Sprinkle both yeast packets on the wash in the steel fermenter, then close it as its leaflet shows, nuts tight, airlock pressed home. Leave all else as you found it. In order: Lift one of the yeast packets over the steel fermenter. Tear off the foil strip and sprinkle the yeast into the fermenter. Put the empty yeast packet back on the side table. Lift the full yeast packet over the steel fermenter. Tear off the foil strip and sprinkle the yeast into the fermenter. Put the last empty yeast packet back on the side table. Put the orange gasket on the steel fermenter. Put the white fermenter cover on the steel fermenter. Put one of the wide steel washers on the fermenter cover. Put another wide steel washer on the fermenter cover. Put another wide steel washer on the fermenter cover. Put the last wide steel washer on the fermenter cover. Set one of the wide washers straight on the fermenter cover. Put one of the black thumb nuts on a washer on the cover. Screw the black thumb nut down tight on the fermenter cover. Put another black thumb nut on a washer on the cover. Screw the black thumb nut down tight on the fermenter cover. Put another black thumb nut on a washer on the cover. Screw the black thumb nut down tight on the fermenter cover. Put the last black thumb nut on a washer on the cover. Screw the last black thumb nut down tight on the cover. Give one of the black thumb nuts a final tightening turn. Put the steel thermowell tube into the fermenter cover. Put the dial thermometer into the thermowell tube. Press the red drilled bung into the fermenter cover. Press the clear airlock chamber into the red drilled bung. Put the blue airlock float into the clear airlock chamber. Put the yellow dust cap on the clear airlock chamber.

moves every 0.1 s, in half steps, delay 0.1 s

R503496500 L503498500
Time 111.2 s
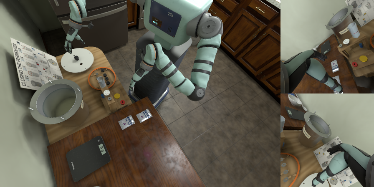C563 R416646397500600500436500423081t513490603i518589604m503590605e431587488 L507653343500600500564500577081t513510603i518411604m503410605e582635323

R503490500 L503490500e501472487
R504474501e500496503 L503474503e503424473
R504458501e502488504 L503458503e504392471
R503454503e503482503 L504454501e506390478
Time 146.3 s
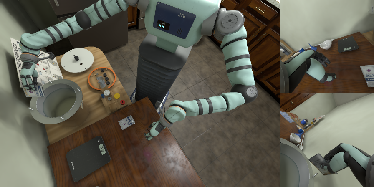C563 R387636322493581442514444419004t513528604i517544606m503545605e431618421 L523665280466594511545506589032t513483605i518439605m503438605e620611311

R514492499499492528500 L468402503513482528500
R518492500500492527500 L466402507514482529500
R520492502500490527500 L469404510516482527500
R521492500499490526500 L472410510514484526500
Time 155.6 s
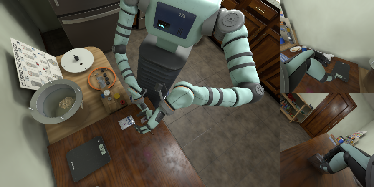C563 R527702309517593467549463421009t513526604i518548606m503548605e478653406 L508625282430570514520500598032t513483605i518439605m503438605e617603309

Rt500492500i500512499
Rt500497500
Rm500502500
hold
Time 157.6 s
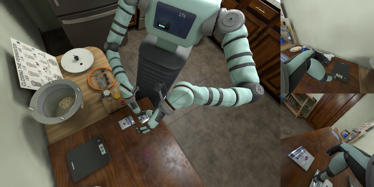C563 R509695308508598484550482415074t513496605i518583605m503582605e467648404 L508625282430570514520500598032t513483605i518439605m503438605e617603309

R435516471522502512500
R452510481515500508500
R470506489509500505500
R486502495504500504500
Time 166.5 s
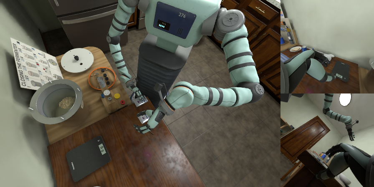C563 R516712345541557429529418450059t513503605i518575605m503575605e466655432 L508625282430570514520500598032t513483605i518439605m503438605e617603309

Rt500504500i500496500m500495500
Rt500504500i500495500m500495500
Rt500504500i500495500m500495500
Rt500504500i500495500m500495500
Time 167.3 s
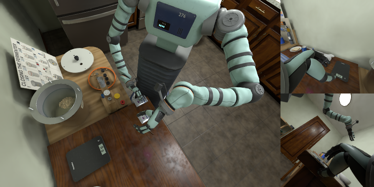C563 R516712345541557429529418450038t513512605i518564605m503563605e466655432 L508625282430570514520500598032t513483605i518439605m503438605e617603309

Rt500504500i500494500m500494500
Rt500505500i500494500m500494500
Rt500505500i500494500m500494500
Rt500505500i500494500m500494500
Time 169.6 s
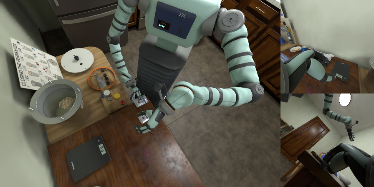C563 R516712345542557429529418451007t513527604i517546605m503547606e466655432 L508625282430570514520500598032t513483605i518439605m503438605e617603309

R503478497
R503472497
R504466496
R507454490501500499500
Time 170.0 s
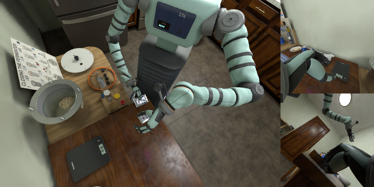C563 R516708344541558429529418451005t513528604i517545605m503545605e465654433 L508625282430570514520500598032t513483605i518439605m503438605e617603309

R505442486503502497500
R493430478510504492500e471482509
R482420473518506489500
R473412467523508486500
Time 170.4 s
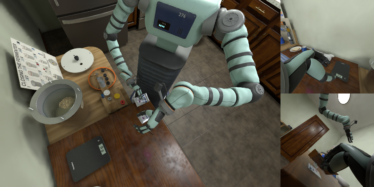C563 R516697340542559431526420447004t513528604i517545605m503545605e460652436 L508625283430570514520500598032t513483605i518439605m503438605e617603309

R468406466526510483500
R467402465526510483500
R464402465527510484500 L499496504
R461408465529510483500 L488492511500498500500
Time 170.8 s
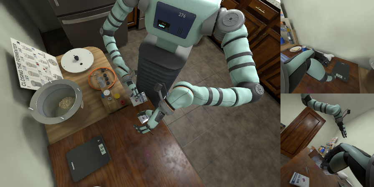C563 R510677333545567441513429430004t513528604i517545605m503545605e456649439 L508625282430570514520500598032t513483605i518439605m503438605e617603309

R456412463529510483500 L473486521
R444420461529508483500 L452478532
R437428459529508483500 L436474542
R430434458529508483500 L422474551
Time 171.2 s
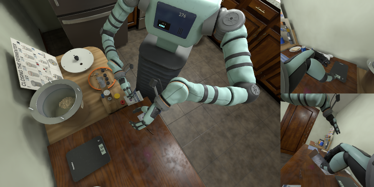C563 R500658325551573454500446416004t513528604i517545605m503545605e455648434 L502623286430570514519500598032t513483605i518439605m503438605e611603308

R424442459529508483500 L417480554500500497500
R417450458530508484500 L423502544e420500509
R413456457529508486500 L438526530e437512513
R413460457529506486500 L458530516e458518514
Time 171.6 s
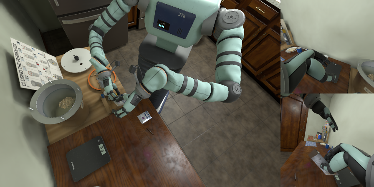C563 R480645315559575469488471405004t513528604i517545605m503545605e440631419 L483622297431571514519499598032t513483605i518439605m503438605e590604309

R413462457527506484500 L476522508e474514511
R421464462526506486500 L492510503
R435470468522504487500 L501502501
R453478477515504492500
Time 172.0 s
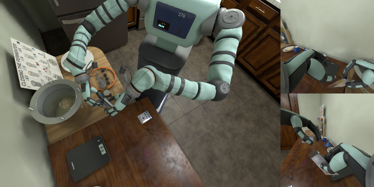C563 R464638307566573481483490402004t513528604i517545605m503545605e436621411 L477626299431571514519499598032t513483605i518439605m503438605e586605311

R472484486510502495500 L503496503
R487490494505502497500
hold
hold
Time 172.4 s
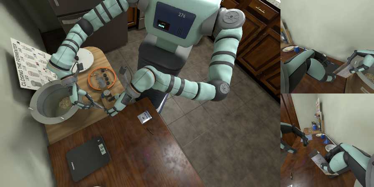C563 R456635303570570486481500402004t513528604i517545605m503545605e436616405 L477626299431571514519499598032t513483605i518439605m503438605e586605311

hold
hold
hold
hold
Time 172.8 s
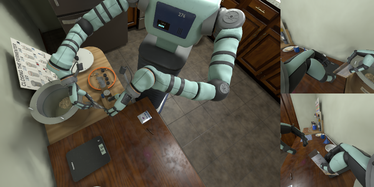C563 R456635303570570486481500402004t513528604i517545605m503545605e436616405 L477626299431571514519499598032t513483605i518439605m503438605e586605311

R506496503 L504496501
hold
hold
hold
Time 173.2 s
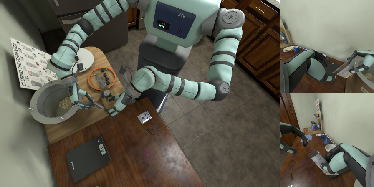C563 R456635303570570486480500402004t513528604i517545605m503545605e436616405 L478626299431571514519499598032t513483605i518439605m503438605e586605311

L499502499499504501500
L494510497497508503500
L489516498496512504500
L486518498496516504500
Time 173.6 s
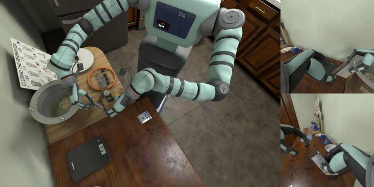C563 R456635303570570486480500402004t513528604i517545605m503545605e436616405 L476629298431570516524501597032t513483605i518439605m503438605e586607311

L484520499497514503500
L486518501497510503500
L487516502
L489512506
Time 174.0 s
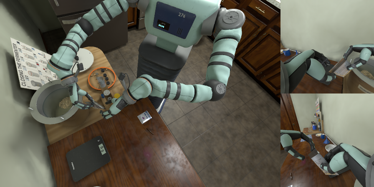C563 R456635303570570486481500402004t513528604i517545605m503545605e436616405 L472633298431570521532504595032t513483605i518439605m503438605e585608312

L493506505500500500500
hold
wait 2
Lt500494500i500505500m500504500
hold
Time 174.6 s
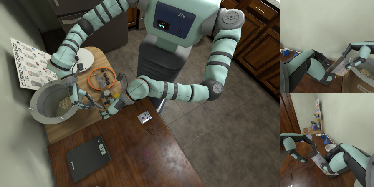C563 R456635303570570486481500402004t513528604i517545605m503545605e436616405 L470634298431570521532504595032t513483605i518439605m503438605e583609313

Lt500494500i500505500m500504500
Lt500495500i500505500m500504500
Lt500495500i500505500m500504500
Lt500495500i500505500m500504500
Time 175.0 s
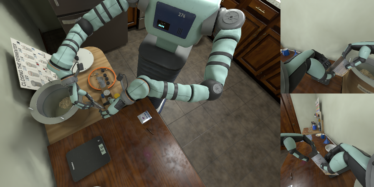C563 R456635303570570486481500402004t513528604i517545605m503545605e436616405 L470634298431570521532504595020t513476605i518444605m503443605e583609313

Lt500495500i500505500m500504500
Lt500495500i500505500m500504500
Lt500495500i500505500m500504500
Lt500495500i500506500m500505500
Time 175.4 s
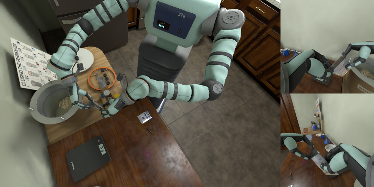C563 R456635303570570486481500402004t513528604i517545605m503545605e436616405 L470634298431570521532504595009t513471605i518451606m503448605e583609313

Lt500494500i500506500m500505500
Lt500499499i500502499m500505500
Lt500500499i500501499m500505500
Lt500495499i499504499m501500500
